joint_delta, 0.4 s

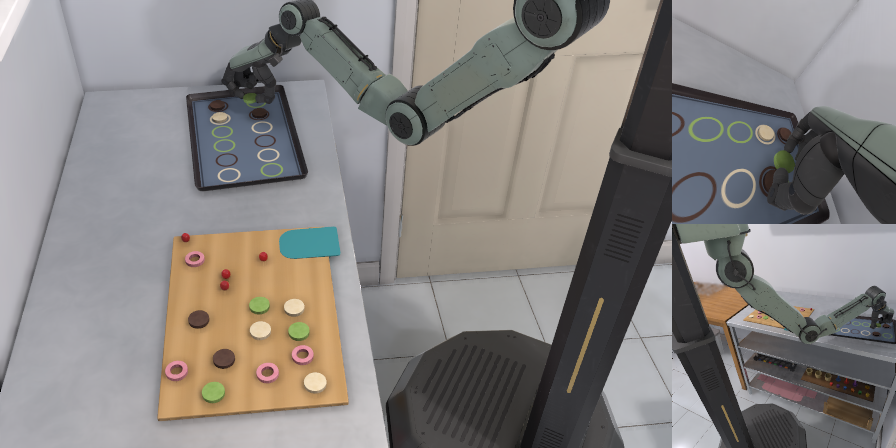R joints 15 33 81 12 -79 -18, 767 -115 847, 2 1 -100, 100 8 2, 17, tips 22 30 129, 23 79 131, 8 53 85, -14 49 76. Torso joints 571. Base. Camera -112 1126 1796, 35 -66 -67, -89 -46 0

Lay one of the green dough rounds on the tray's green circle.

R542544391527557445499t500500500i500499500m500500500r500500500 B500500500
